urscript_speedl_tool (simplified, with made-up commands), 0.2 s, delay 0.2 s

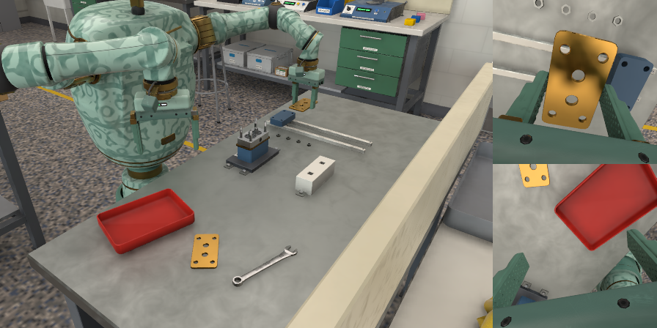R -173 415 772, 0 100 -1, -99 0 -16, 110. L 195 514 1265, -1 100 0, -80 -1 60, 58. Base. Camera 629, 0 51 86, 100 0 0

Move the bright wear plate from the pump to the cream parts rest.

right: speedl(in_tool([0.000, 0.000, 0.000, 0.00, 0.00, 0.00]), a=5)
right: rq_move(0)
left: speedl(in_tool([-0.024, -0.003, 0.134, 0.00, 0.00, 0.00]), a=5)
left: rq_move(144)
set_base([0.000, 0.000, 0.00])
